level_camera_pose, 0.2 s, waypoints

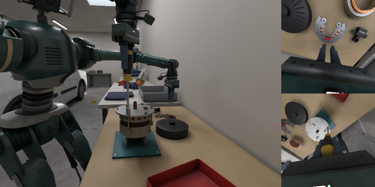R -46 -4 481, 0 100 3, -37 2 -93, 29. L 188 195 836, 0 100 0, -23 0 97, 15. Base. Camera 327, 0 19 98, 100 0 0
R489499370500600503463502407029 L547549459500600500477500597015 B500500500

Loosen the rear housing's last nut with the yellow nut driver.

R489499371498600502511502401000
